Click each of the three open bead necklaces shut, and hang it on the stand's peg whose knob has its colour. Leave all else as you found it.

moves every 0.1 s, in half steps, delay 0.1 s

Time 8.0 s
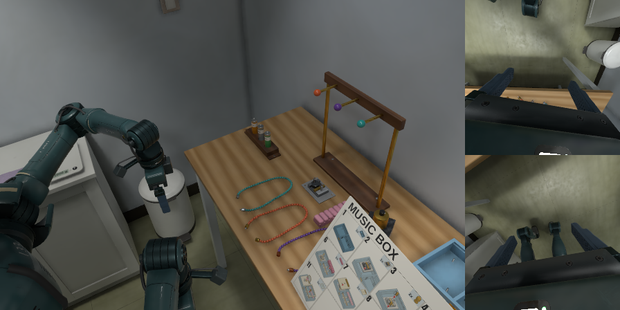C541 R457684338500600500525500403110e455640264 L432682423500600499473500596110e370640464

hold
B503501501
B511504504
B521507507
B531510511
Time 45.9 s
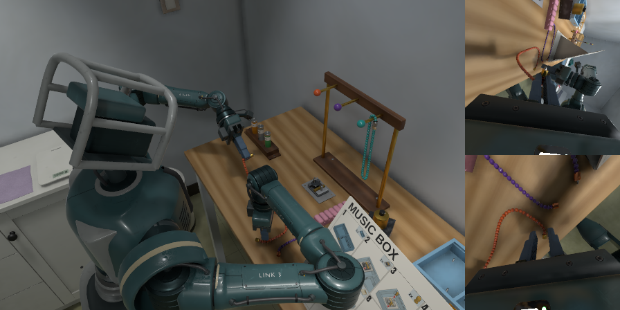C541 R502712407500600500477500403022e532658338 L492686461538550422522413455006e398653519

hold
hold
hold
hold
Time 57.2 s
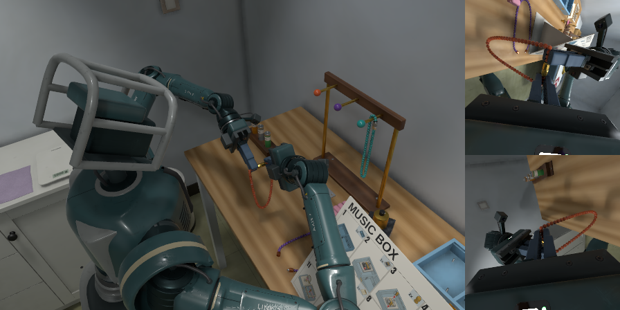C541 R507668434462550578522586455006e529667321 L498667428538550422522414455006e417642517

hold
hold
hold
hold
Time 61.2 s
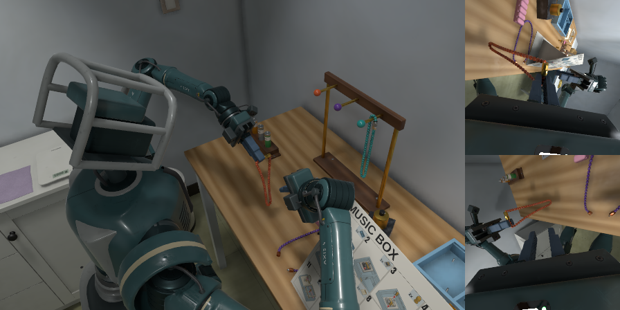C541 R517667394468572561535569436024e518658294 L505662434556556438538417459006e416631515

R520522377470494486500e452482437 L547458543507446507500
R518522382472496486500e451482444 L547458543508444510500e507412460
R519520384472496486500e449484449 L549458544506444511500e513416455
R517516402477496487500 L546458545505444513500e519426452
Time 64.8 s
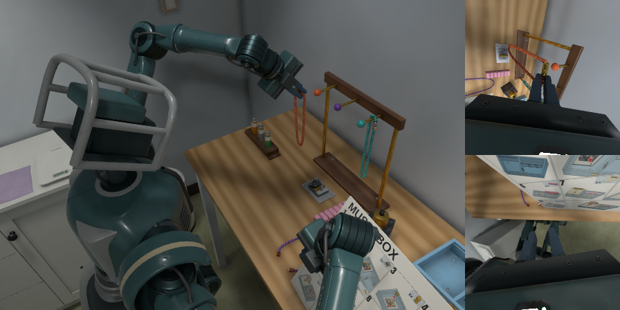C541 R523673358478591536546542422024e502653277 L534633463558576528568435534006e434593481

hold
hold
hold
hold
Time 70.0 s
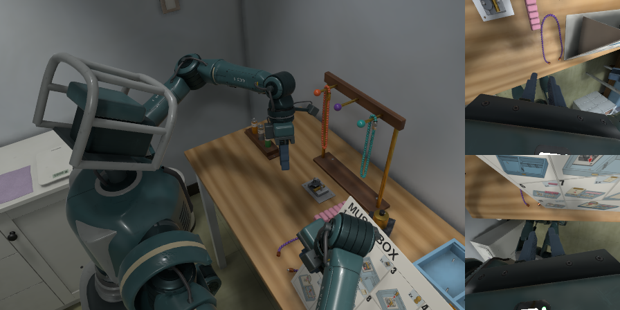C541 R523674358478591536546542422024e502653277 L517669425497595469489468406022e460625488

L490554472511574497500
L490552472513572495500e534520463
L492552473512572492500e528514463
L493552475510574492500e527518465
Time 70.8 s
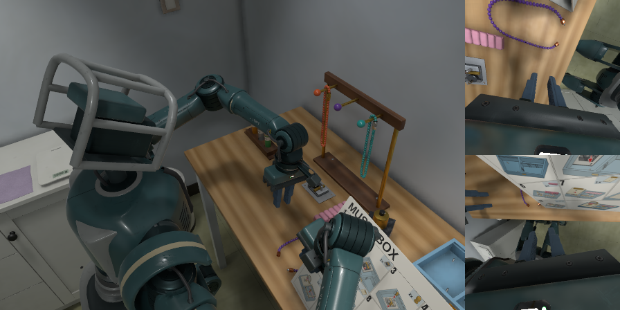C541 R523673358478591536546542422024e502653277 L514692413488599496407487467022e473635473

L497552470501570487500
L496556469501568487500
L496556469499560489500
L496556466498554490500
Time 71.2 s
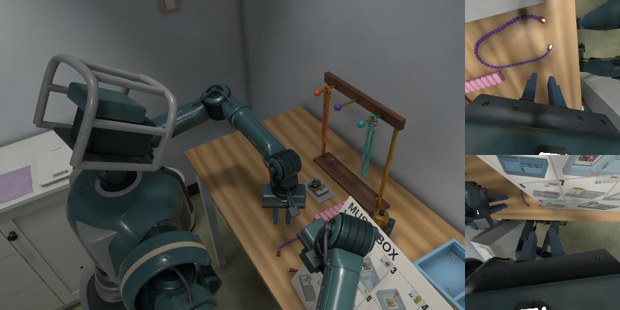C541 R522673358478591536546542422024e502653277 L513704406496600501401496517022e476641469

L497546473498540493500
L496534480498528496500
L498520490499516499500
hold
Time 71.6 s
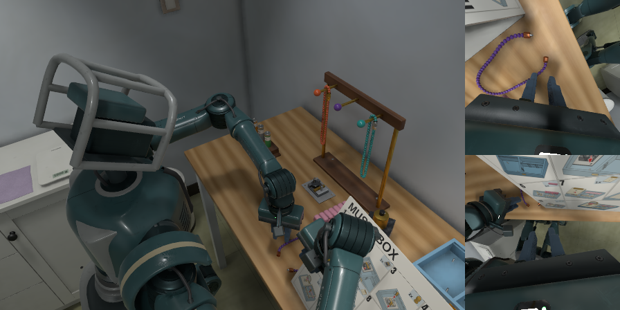C541 R522673358478591536546542422024e502653277 L512712402500600500408500539022e477645467

hold
hold
hold
hold
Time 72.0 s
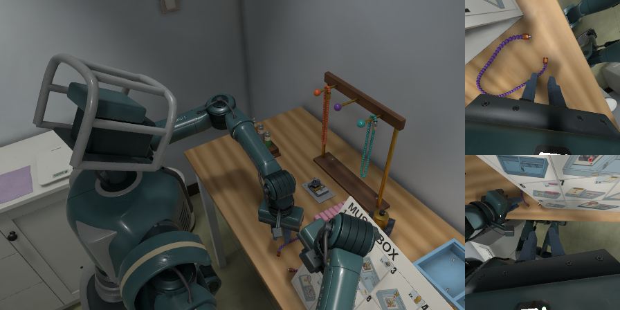C541 R522673358478591536546542422024e502653277 L512712402500600500408500539022e477645467

hold
hold
hold
hold
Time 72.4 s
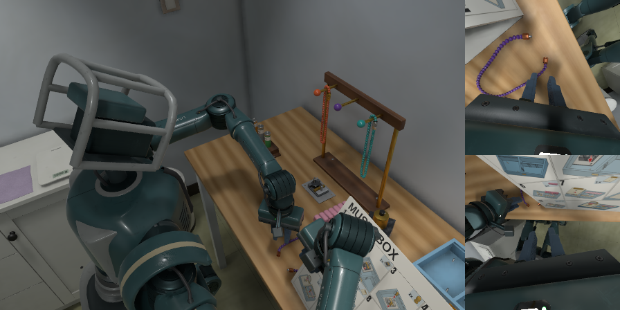C541 R522673358478591536546542422024e502653277 L512712402500600500408500539022e477645467

hold
L497512494499498499505
L494524492
L494536492500498500500
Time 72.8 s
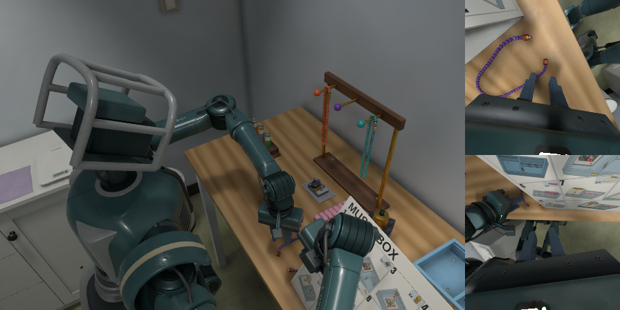C541 R522673358478591536546542422024e502653277 L512714401500600499408501538027e477646467

L495542493
L496532496
L499518499
hold
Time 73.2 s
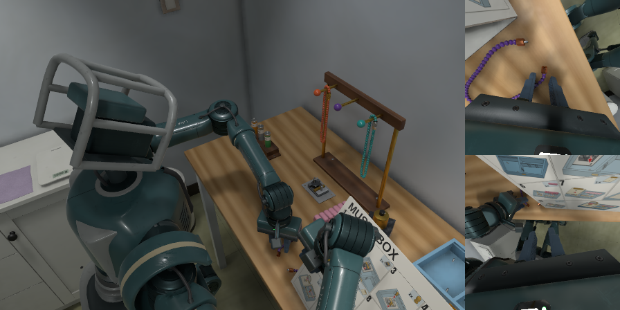C541 R522673358478591536546542422024e502653277 L511721400500600500407500538027e478650466

L500502500
L500500500500498500482
hold
hold
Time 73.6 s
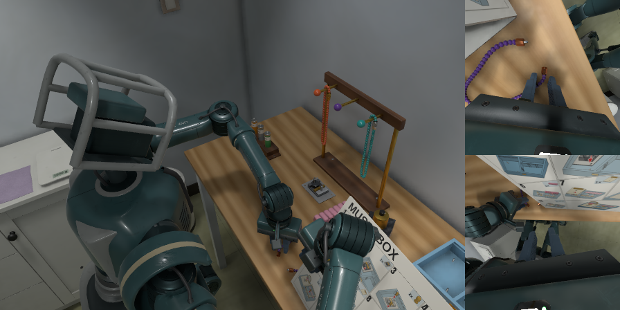C541 R522673358478591536546542422024e502653277 L511721400500600500407500537014e478650466

hold
hold
L499500499
L498500496
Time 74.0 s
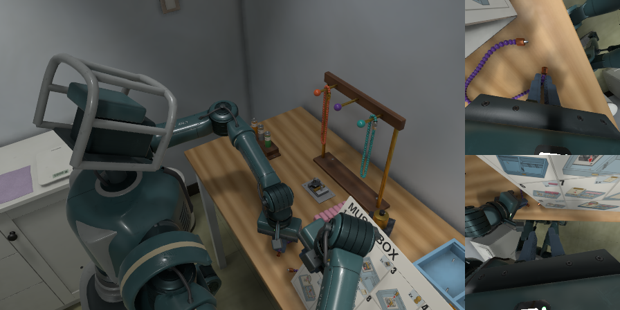C541 R523673358478591536546542422024e502653277 L511721400500600500407500537008e478650466

L497500492
L495500490
L495500490
L497500492
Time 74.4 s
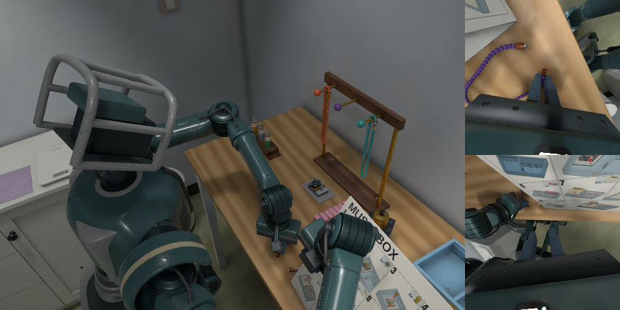C541 R522673358478591536546542422024e502653277 L510721398500600500407500537008e478650464

L498500493
L498500496500500500495
L498500496
hold
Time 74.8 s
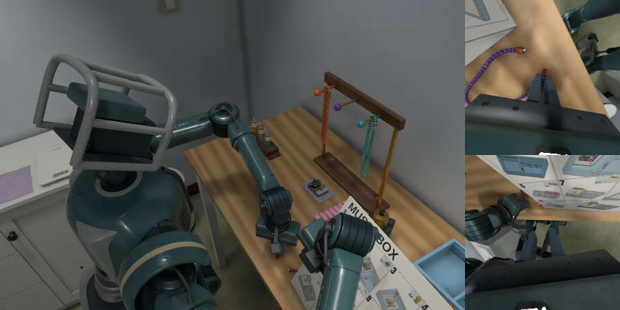C541 R522673358478591536546542422024e502653277 L510721397500600500407500537006e479650464

L499500499
hold
hold
hold
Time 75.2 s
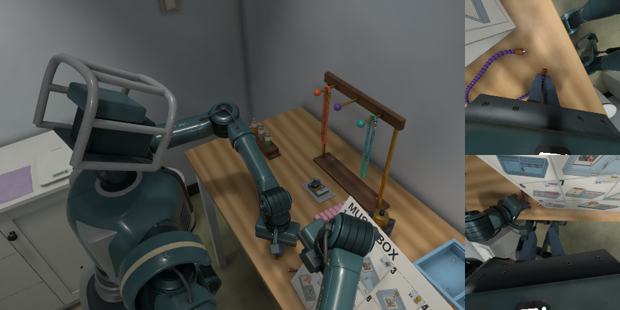C541 R522673358478591536546542422024e502653277 L510721397500600500407500537006e479650463

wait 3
L500498497
L499488499501498501500
L496474502501494501500e499480501
L491452510503486506500e495466509
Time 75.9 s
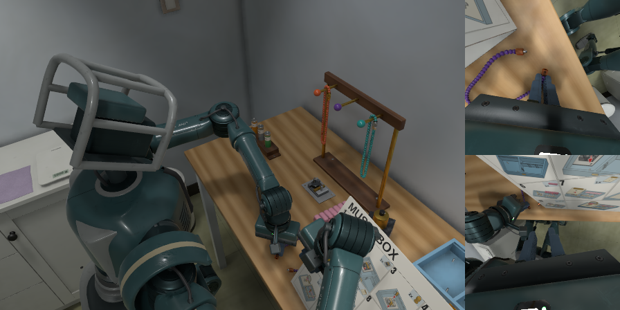C541 R523673358478591536546542422024e502653277 L509719397500600500406500535006e479648463

L484432515502476510500
L474414522502464515500
L463402531504456520500
L455396538503448524500
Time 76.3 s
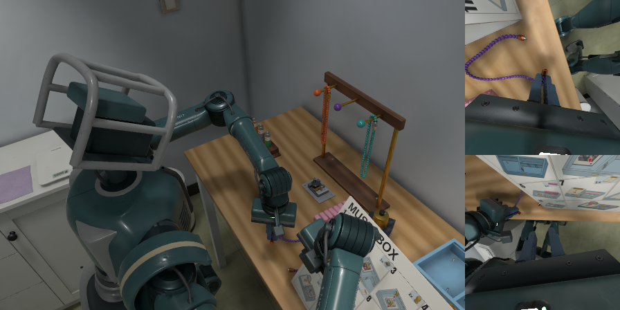C541 R523674358478591536546542422024e502653277 L504701402489599501401489511006e476639468

L450394541501444525500
L450392541498442526500
R499500501500498500497 L451392539496442526500e457454553
R494506516499494499500 L452390538491442524500
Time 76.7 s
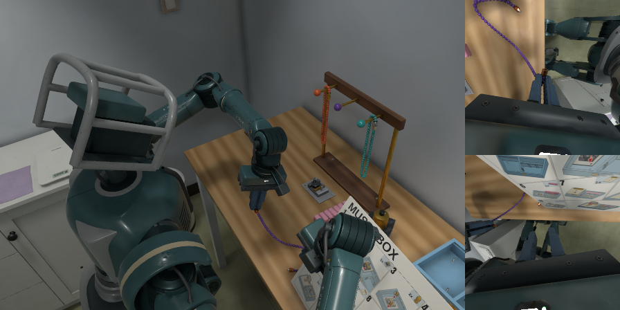C541 R522673358478591536547542422023e502653277 L493677410472596491409471470006e468629479

R486514536496488496500 L454392536488440525500
R475526563493476493500 L459398542487440523500
R466534585488468492500 L470412548485440522500
R462540601487464491500e586520605 L486438566481438521500
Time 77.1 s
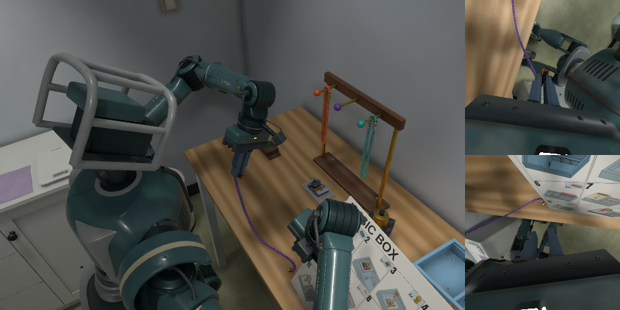C541 R517679371477593527561536429021e514656289 L484655419467588467437453438006e454623493

R461540605490462488500e578516622 L505470583477436520500
R460540609491460486500e567512631 L523494597474434517500e409538577
R461540608491460486500 L533508603474434511500
R460542607492460485500 L536512609473434508500
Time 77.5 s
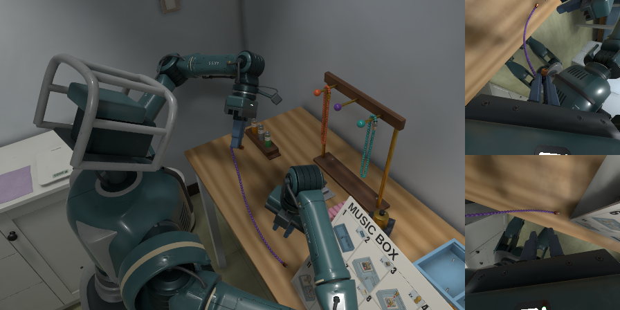C541 R509688394480597513582524448021e529659317 L488652439481576437477435428006e435631509

R460542609492460485500 L538512610473434506500
R461540611495462485500 L537510599475442501500
R463542609496462483500 L534508588477450498500
R468546598498464485500 L527506571483458498500
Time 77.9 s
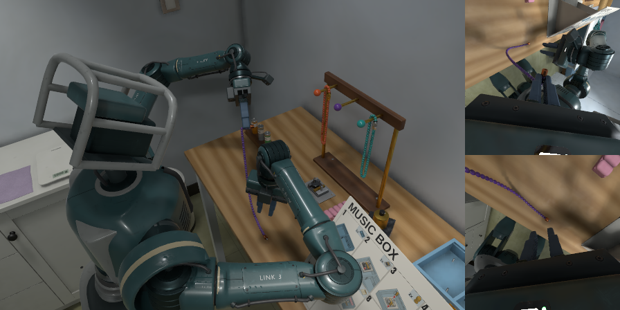C541 R501697418490599503596510474021e531661349 L495654461511561422510421440006e418640517

R471548585498468487500 L523504558487464496500
R479554565499474489500 L519504553488468495500
R485554546501480490500 L518504549488472495500
R491542527501488496500 L515504538493480496500
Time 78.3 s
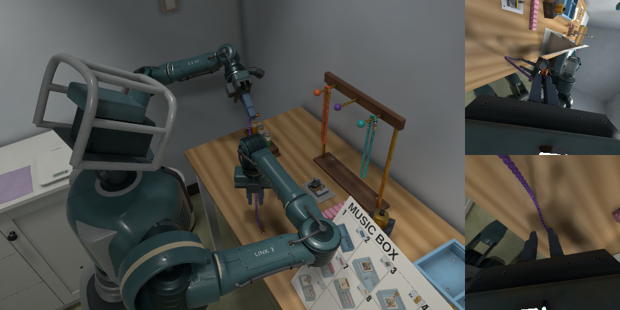C541 R496708433499600499600501493021e526663366 L500655474533552421521415452006e409644518

R496528516501492499500 L510502522497488497500
R500516506 L505500510499494499500
hold
L500500500
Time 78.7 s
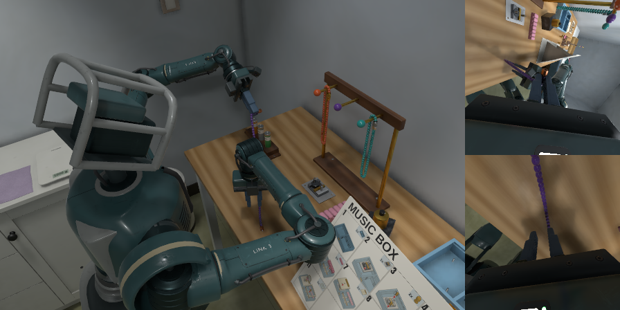C541 R495712435500600500600500497021e526665367 L501655477538551423523414455006e407645518

R500498500
hold
hold
hold
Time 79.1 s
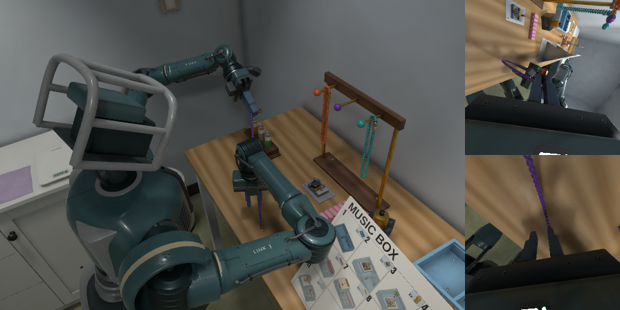C541 R495712435499600500600501497021e526665367 L501655477538551423523414455006e407645518

hold
hold
hold
hold
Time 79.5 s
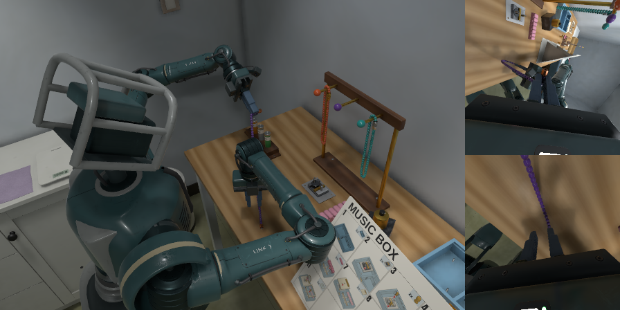C541 R495712435499600500600501497021e526665367 L501655477538551423522414455006e407645518

hold
hold
hold
hold
